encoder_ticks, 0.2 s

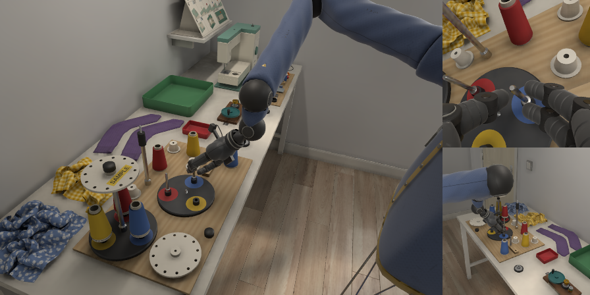R joints 102 18 -118 121 -56 -43 -71, 736 71 842, 63 21 -75, -9 -94 -34, 17, tips 0 -20 176, 15 19 178, -15 19 178. Torso joints 626. Base. Camera 223 684 1503, 45 -67 -58, -81 -58 4
3211,2248,704,3425,1413,1557,1239,17,0,-20,176,15,19,178,-15,19,178,626,0,0,2048

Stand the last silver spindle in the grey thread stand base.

3223,2251,709,3444,1396,1561,1261,18,0,-21,176,15,20,178,-15,19,178,626,0,0,2048
